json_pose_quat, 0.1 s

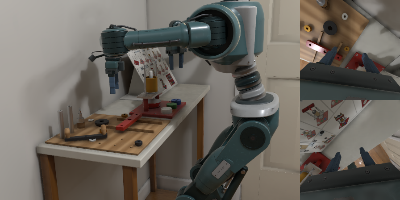R 348 -370 152, 0 0 -100, -48 -88 0, 59. L 476 107 134, 0 0 -100, 30 -95 0, 77. Base. Camera -170 1353 455, 35 -90 -26, -93 -36 -3
{"right": {"position": [0.348, -0.370, 0.152], "rotation": [0.001, -0.969, 0.248, -0.002], "gripper": 0.059}, "left": {"position": [0.476, 0.107, 0.134], "rotation": [0.001, 0.988, 0.152, 0.001], "gripper": 0.077}, "base": [0.000, 0.000, 0.000]}

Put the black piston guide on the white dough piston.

{"left": {"position": [0.481, 0.152, 0.106], "rotation": [0.001, 0.991, 0.131, 0.001]}}
